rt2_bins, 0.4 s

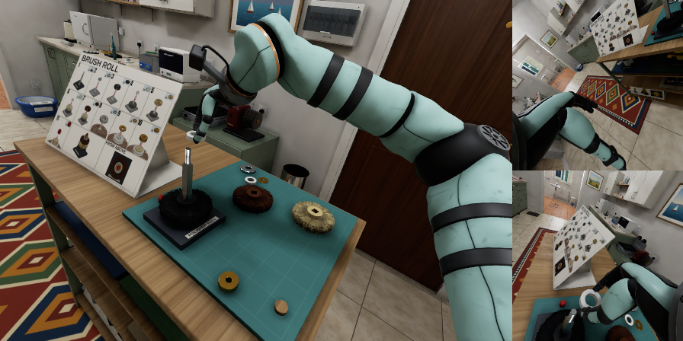R 646 -199 1073, 10 36 -93, 96 -26 1, 19, tips 13 14 104, 13 55 105, 6 38 53. L 343 319 1100, 0 0 -100, -100 0 0, 81, tips 13 10 103, 18 -89 104, 3 -90 105. Base. Head -33 14. Camera 241 -50 1240, 70 -53 -48, -52 -84 17

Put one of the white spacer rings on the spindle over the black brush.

0 116 142 129 128 128 128 242 128 125 129 127 131 129 128 128 127 128 128 128 128 128 128 0 128 128 128 128 128 128 128 128 128 128 128 128 128 128
